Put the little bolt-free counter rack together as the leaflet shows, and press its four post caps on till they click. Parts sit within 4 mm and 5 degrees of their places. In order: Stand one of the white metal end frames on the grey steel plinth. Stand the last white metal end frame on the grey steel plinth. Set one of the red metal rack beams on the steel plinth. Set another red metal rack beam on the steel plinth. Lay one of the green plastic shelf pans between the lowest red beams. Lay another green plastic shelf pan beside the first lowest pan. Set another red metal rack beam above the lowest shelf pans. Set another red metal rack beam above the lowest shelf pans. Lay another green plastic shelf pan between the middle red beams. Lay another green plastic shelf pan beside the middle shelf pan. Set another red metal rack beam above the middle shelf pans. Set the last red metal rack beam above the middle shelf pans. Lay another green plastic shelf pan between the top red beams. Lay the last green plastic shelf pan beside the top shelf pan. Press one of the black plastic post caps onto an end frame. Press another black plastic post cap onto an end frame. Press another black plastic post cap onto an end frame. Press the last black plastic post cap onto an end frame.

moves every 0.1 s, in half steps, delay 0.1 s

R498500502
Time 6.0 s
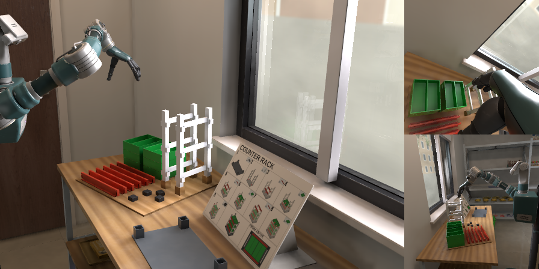C517 R419590713500600499598500522096t515488623i521606624m504606625r487607622l472604602e400559626

hold
Ri501500500r500489501l500498501
Ri502500500m501500500r500458494l502476507
R496498500i502500500m502500500r502437467l506446496
Rm502500500r503450448l507439468
Rl505462455
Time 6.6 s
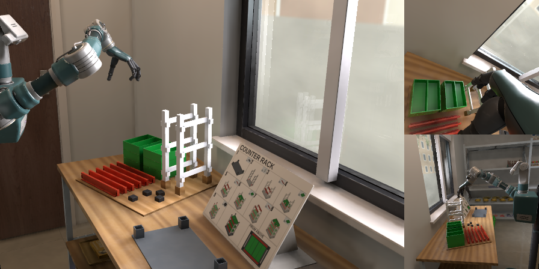C517 R419590713500600499598500522096t515488623i523605624m505606625r488562613l474576609e400559626

Rl501489465
Rl500500486
Rr500501495l501500495
R498496502l501501497
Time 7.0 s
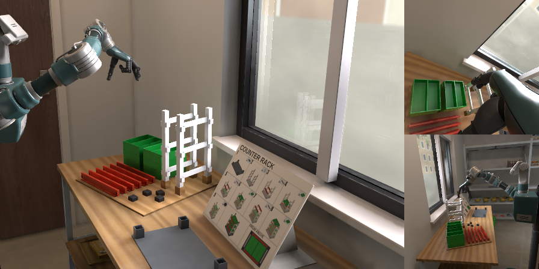C517 R419590713500600499598500522096t515488623i523606624m506606625r490539571l478538563e400559626

R498484502l500501497e500484500
R496466502r500500499l500501499e500468500
R496450500e500458500
R496448500e500458502
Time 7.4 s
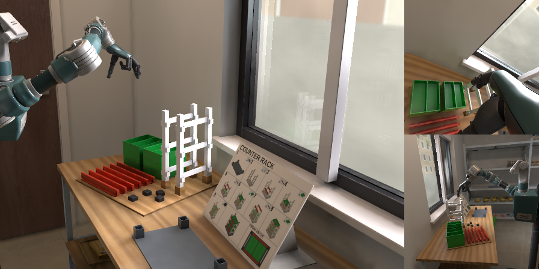C517 R419586713500600499598500522096t515488623i523606624m506606625r490540566l479539560e400555626

R498452502e500458502
R498460502e502460502
R498458502e502458500
R498456500e500456500
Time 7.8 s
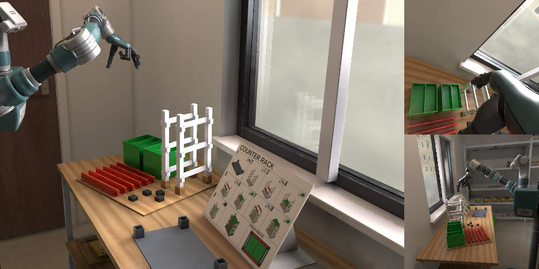C517 R419576713500600499598500522096t515488623i523606624m506606625r490540566l479539560e399546626

R496458500e500458500
R496468500e504464500
R498484502e504478500
hold
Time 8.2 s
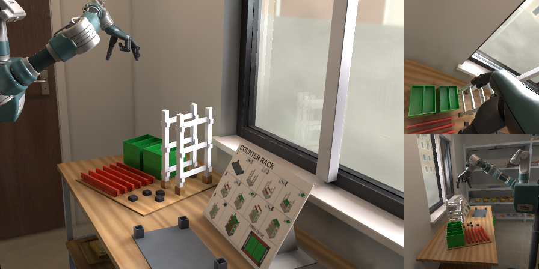C517 R419567713500600499598500521096t515488623i523606624m506606625r490540566l479539560e400536626

hold
hold
hold
hold
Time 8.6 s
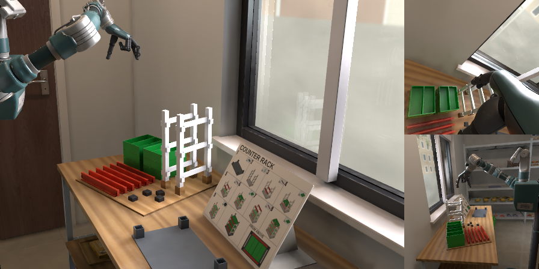C517 R419567713500600499598500522096t515488623i523606624m506606625r490540566l479539560e400536626

B502493500
B505482500
B509468500
B512457500
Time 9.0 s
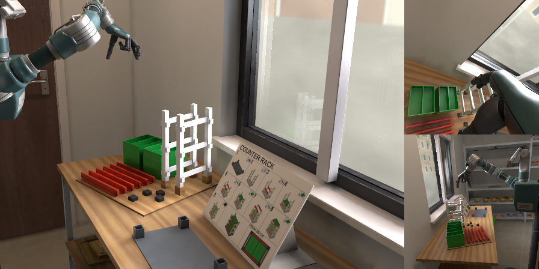C517 R419567712500600499598500522096t515488623i523606624m506606625r490540566l479539560e401536623

B514452500
B514453500
B512460500
B508472500
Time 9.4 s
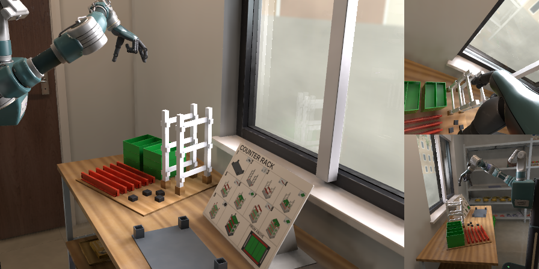C517 R430567692500600500598500521096t515488623i523606624m506606625r490540566l479539560e410536606

B504486500
hold
hold
hold
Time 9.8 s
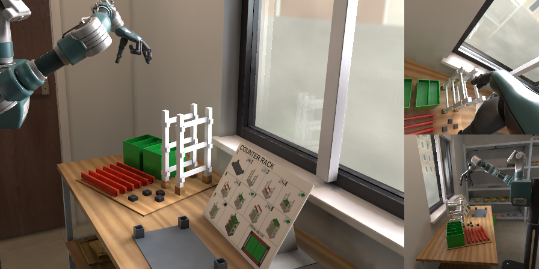C517 R433567686500600499598500522096t515488623i523606624m506606625r490540566l479539560e414536600

hold
hold
hold
hold
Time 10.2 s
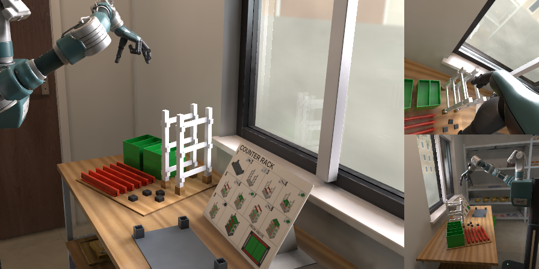C517 R433567686500600499598500522096t515488623i523606624m506606625r490540566l479539560e414536599

hold
R508508498502506500500t500504501i500493501m500496500
R524518495504512498500t500509501i500488501m500491500
R546534488506520498500t500511501i501486501m500488500
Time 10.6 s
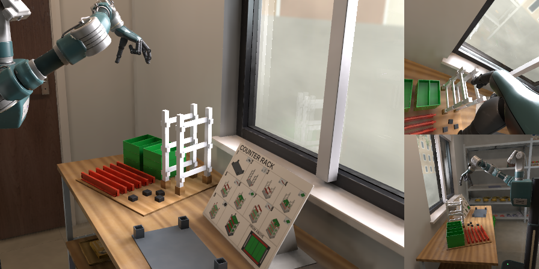C517 R434568686500600500598500520096t515489623i523603625m506605625r490540566l479539560e415536599

R563546484506528498500t500513500i501488500m500488500
R579560479510538496500t500512500i500489500m500488500
R589566477512542496500t500513500i500489500m500488500
R593570475512544496500t500514500i500489500m500488500e518538499
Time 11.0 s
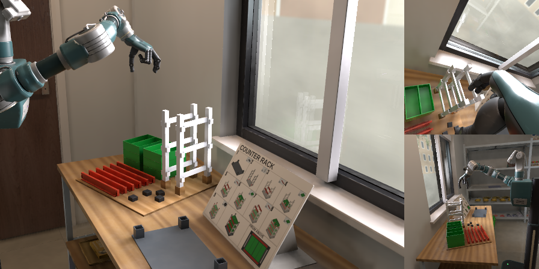C517 R447577683502600505600498501069t515504624i524586626m506590625r490540566l479539560e418542597

R593570475510544496500t500512500i500488500m500488500
R593570475510544494500t500510500i500488500m500488500
R595570475512544494500t500509500i500494500m500489500
R595570475512546494500t500507500i500496500m500495500
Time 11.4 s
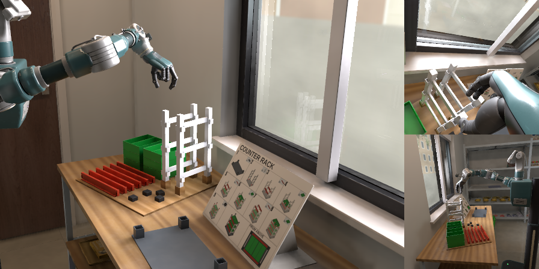C517 R467592678507599512595497469039t515519624i524571626m506575625r490540566l479539560e422551598

R591570475512544494500t500503500m500496500e509546532
R581562481510538494500t500499500i500498500m500499500
R567550482508532496500t500505499i500496499m500496499r500500499l500500499
R546536488506524498500t500502500i500500499m500499500r500499500
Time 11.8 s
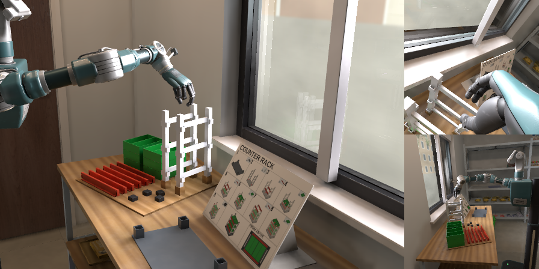C517 R489608672515597517580499439028t515524624i524567626m506568625r490540566l479539560e424563605

R530522493504516498500i500501500r499500500
R512510498502508498500r500500501
Rl500500501
Rm500501500
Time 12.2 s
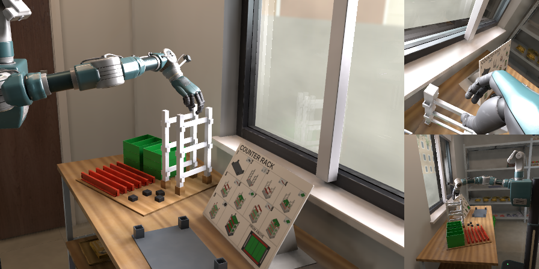C517 R495612671517597518573500432026t515527624i524567625m506567625r490540566l479539559e423565608

R498498502500500498500
R498498502r500500499
hold
R496498500
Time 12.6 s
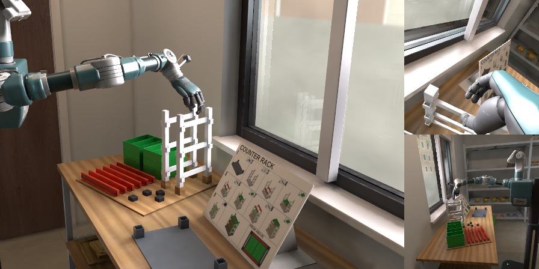C517 R495612671518597518573500432026t515526624i524567625m506568625r490540566l479539560e423565608

hold
R496506500
R496522502
R496536502
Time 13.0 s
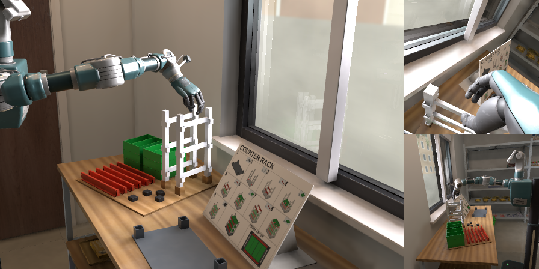C517 R495613671518597518573499432026t515526624i524567625m506568625r490540566l479539560e423566608

R496544502
R496544500498500500500
R496538500
R496526502
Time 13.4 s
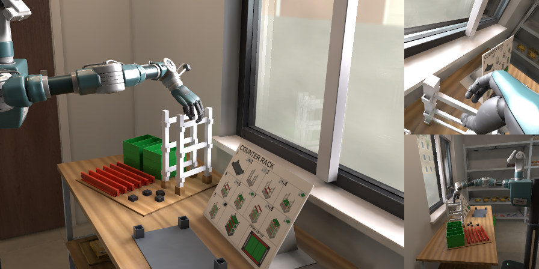C517 R495622671518597518573499432026t515526624i524567625m506568625r490540566l479539560e424570608

hold
hold
Rt500503500i500497500m500497500
Rt500505500i500495500m500495500
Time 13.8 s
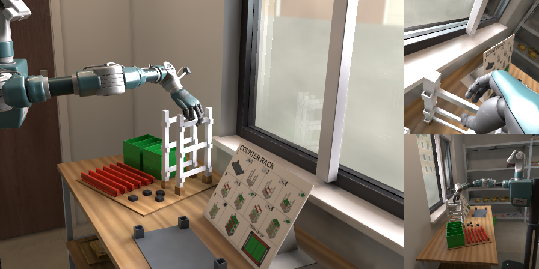C517 R495624671518597518573499432026t515527624i524567625m506568625r490540566l479539560e424572608

Rt500505500i500495500m500495500
Rt500505500i500494500m500495500
Rt500504500i500494500m500495500
Rt500504500i500494500m500495500
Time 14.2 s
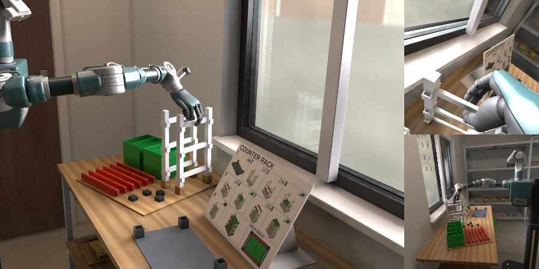C517 R495624671518597518573499432013t515533624i524561626m506561625r490540566l479539560e424572608

Rt500504500i500494500m500495500
Rt500505500i500494500m500495500
Rt500501500i500499500m500495500
Rt500503499i499497499m500499499
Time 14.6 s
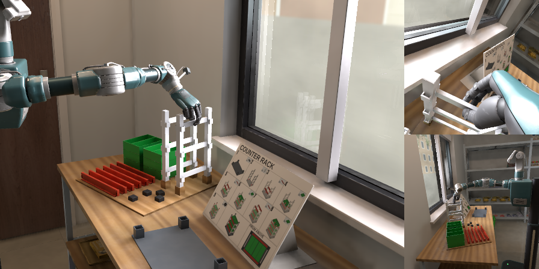C517 R495624671518597518573499432005t515535625i525555626m506556626r490540566l479539560e424572608

Rt500510497i498495498m500497498r500500499l500500499
Rt501516494i498492497m500495496r500500497l501500497
R496498500t502519493i498490496m500492496
R496484500r500500497l501501497
R496466500i498490496r500500497l501500497e496478504
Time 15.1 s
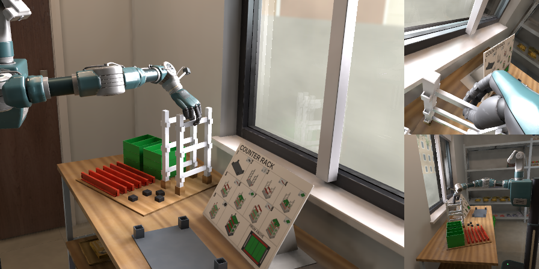C517 R495624671518597518573499432003t515537624i524555626m507555625r490540563l479539557e424572608

R496442500r500500497l500500498
R496428502r500500497l500500498
R496436502
R496454500r500501497l500501498
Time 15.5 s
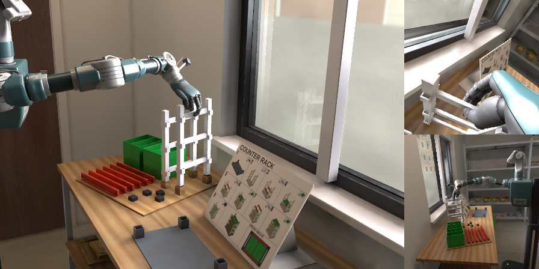C517 R495613671518597518573499432003t515537624i525554626m507555625r491540560l479540554e424566608

R496476500
hold
Rr499501499l500501498
hold
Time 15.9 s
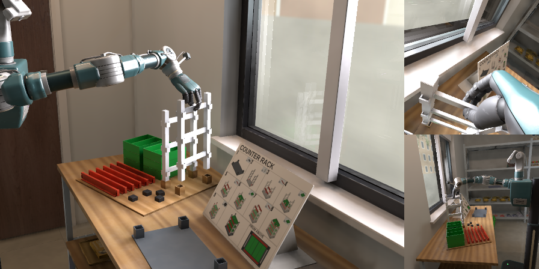C517 R495609671518597518573499432003t515537624i525554626m507555625r490541557l479541552e423564608

hold
Rm498491496r500501499
hold
R494494502
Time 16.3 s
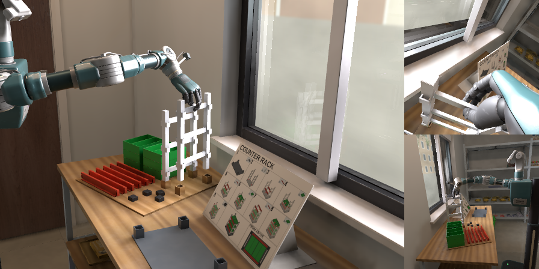C517 R495609671518597518573499432003t515537624i525554626m506555626r490542556l478541551e423564608

hold
hold
hold
R494496492
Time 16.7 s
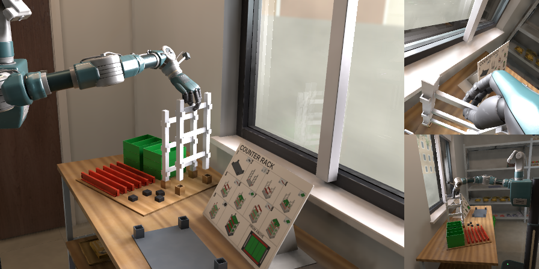C517 R494609671518597518573499432003t515537624i525554626m505555626r490542556l478541551e423564608

R491494480500502500500
R487494458500504500500
R486492439500504500500
R483492415500506500500e509488416
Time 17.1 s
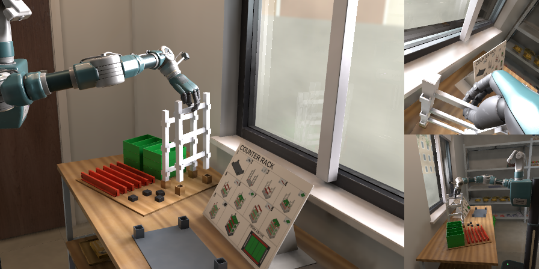C517 R493609665518597517572499430003t515537624i525554626m505555626r490542556l478541551e424563603

R480492395500508500500e506486400
R476492379500510500500t504518493r500501500l500501500e500488390
R475492371500510502500e492492386
R475492367500510502500e482496381
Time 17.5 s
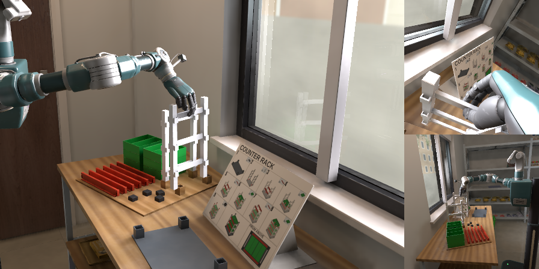C517 R490608643520597516567499426003t515537624i525554626m505555626r490543556l478542551e425561582

R475494367500512502500e474500385
R479492367498512500500e466502389
R483490367498510500500e462504397
R489492368500510502500e455506402
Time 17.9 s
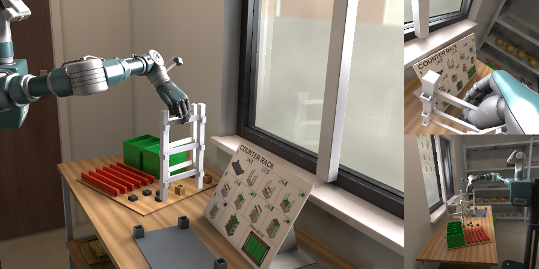C517 R486607614521597515562499421003t515537624i525554626m505555626r490543556l478542551e420560557

R493492366500512502500e453510410
R501492366498512502500e451514418
R505490368498510500500e451516426
R511492368500510500500e452516436
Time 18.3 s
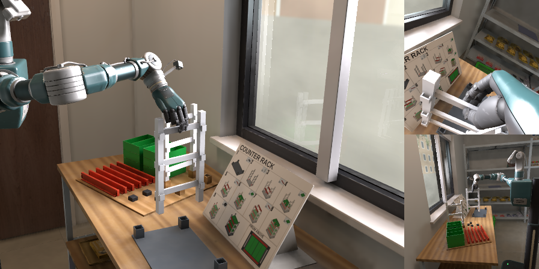C517 R486606586520597513555499417003t515537624i525554626m505555626r490543556l478542551e411562537

R517490367500512500500e456514446
R521490367498512500500e463512459
R523492369498510500500e465508465
R525492371500510500500
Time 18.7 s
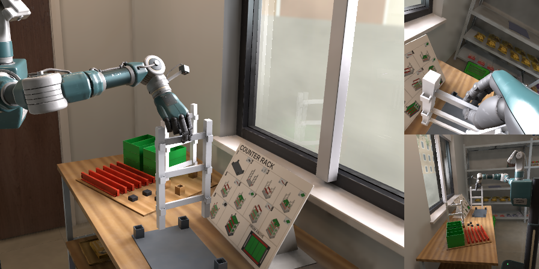C517 R490605558521597511549500413003t515537624i525554626m505555626r490543556l478542551e401565526

R524492373500512500500
R522496383498510498500
R520504397498508498500
R515514416498508498500
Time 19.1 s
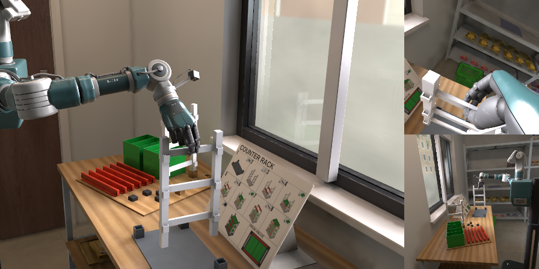C517 R497606529521597509542500409003t515537624i525554626m505555626r490543556l478542551e396568520

R512518438e502506500
R507522462500504500500e502506502
R503522480e502508502
R498520492e506508502
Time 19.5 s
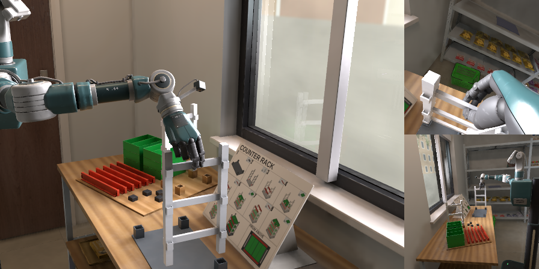C517 R499610519521597509539500408003t515537624i525554626m505555626r490543556l478542551e396569520

R496512498e500506500
Re504500502
R496498502
hold
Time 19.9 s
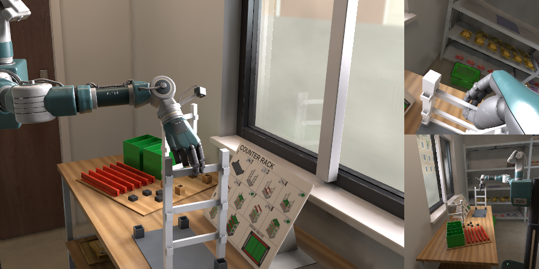C517 R499613518522597509539500408003t515536624i525554626m505555626r490543556l478542551e396570520

hold
hold
hold
R496494504
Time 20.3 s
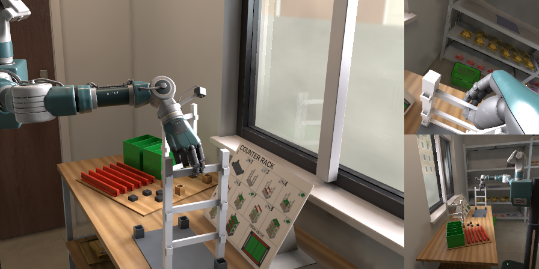C517 R499613518522597509539500408003t515536624i525554626m505555626r490543556l478542551e396570520

hold
hold
hold
hold
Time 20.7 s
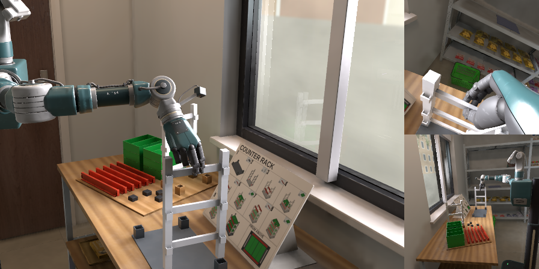C517 R499613518522597509539500408003t515537624i525554626m505555626r490543556l478542551e396569520

hold
hold
R498496504t502518494i497490496m500492495
R498498504498498500500
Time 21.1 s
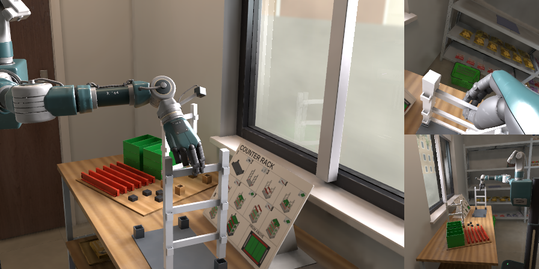C517 R499613518522597509539500408003t515536624i525554626m505555625r490543556l478542551e396569520

R498500504
R496502502498498498500
R496502502498498498500
R496502502498496500500
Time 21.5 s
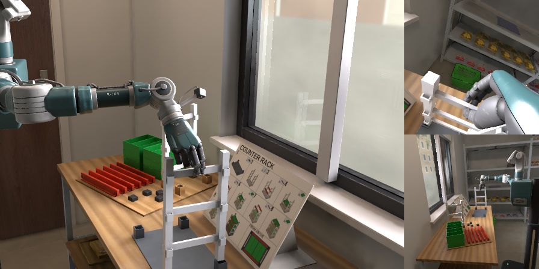C517 R500614519522597508540498408003t515537625i524554626m506555625r490543556l478542551e396570520

R498502504
R498502504
R496504504
R496506502
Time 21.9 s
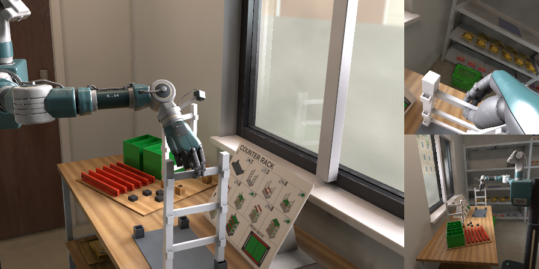C517 R500616519522597507541498409003t515537625i524554626m506555625r490543556l478542551e396570520

R496506500
R498508502
R498508502
hold
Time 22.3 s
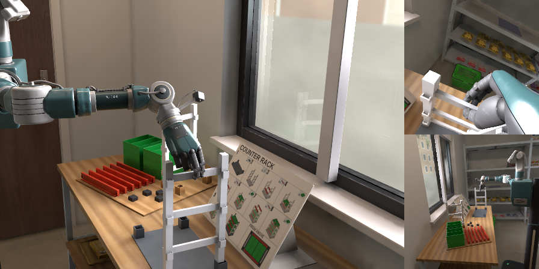C517 R499616519522597508541498409003t515537624i524554626m506555625r490543556l478542551e396571520

hold
R498500504
R496494504500500500500
R496488504
R494482502
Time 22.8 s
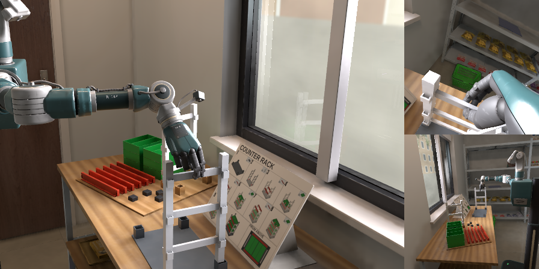C517 R500616519522597508541498409003t515537625i524554626m506555625r490543556l478542551e396571519

R494478504
R494480504
hold
hold
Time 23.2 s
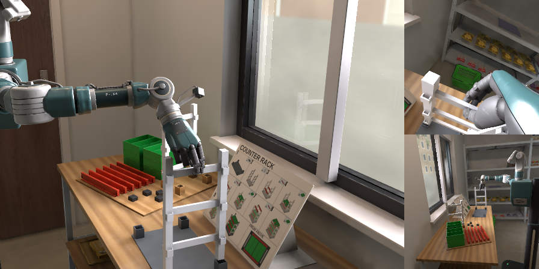C517 R499613519522597508541498409003t515537625i524554626m506555625r490543556l478542551e395570519

R498496502
hold
hold
hold
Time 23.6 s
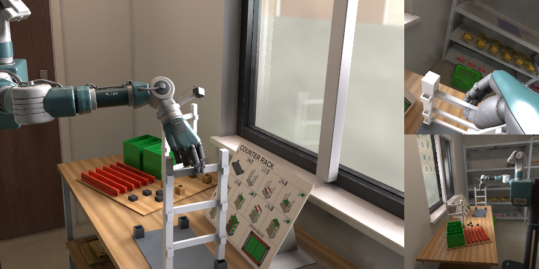C517 R499613519522597508541498409003t515537625i524554626m506555625r490543556l478542551e395570519

hold
hold
R498498502
R498500500
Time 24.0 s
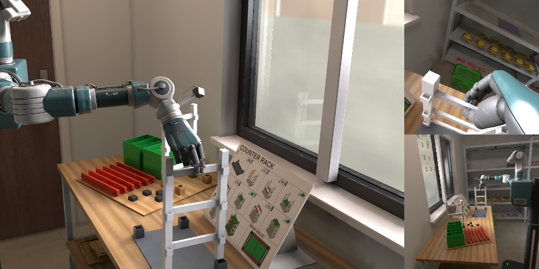C517 R499614519522597508541498409003t515537625i524554626m506555625r490543556l478542551e395570519

R498502500502502498500t504518493m500492496
R498502500
R500502502
R500500502502502500500
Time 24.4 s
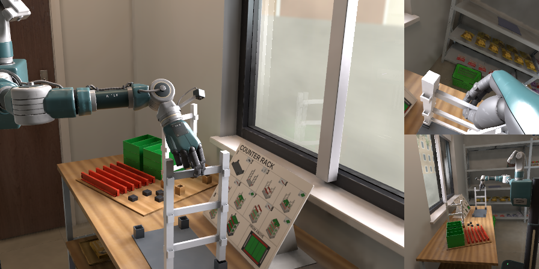C517 R500615518523597508540498409003t516537624i524554626m507555625r490543556l478542551e395571519

R498502502
R496502502500500500500
R496504502
R496504502
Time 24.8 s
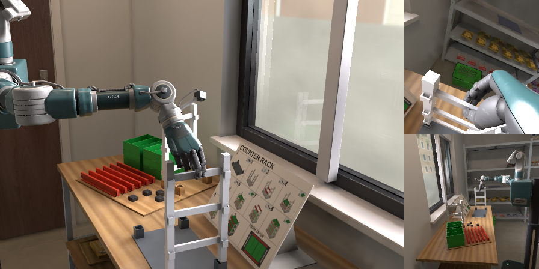C517 R500616519523597509540499408003t516537624i524554626m507555625r490543556l478542551e396571520

R496506502
R496506502
hold
hold
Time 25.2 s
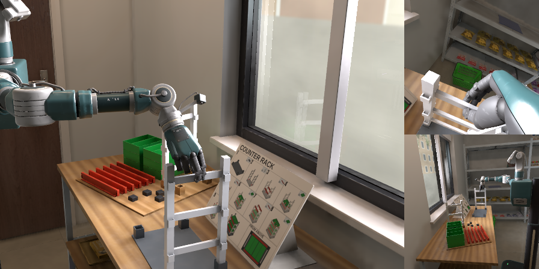C517 R500618518523597509540499408003t516537624i524554626m507555625r490543556l478542551e396572520

hold
R496508502
R496522502
R496530502
R494528502
